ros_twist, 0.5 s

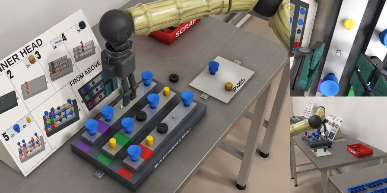R 759 -192 975, 0 -1 -100, -97 26 0, 56. Base. Camera 343 642 1871, 27 -66 -70, -93 -38 0

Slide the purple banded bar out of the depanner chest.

twist: {linear: {x: 0.001, y: -0.001, z: -0.059}, angular: {x: 0.00, y: 0.00, z: 0.01}}
gripper: {position: 0.056}
cmd_vel: {linear: {x: 0.000, y: 0.000}, angular: {z: 0.000}}
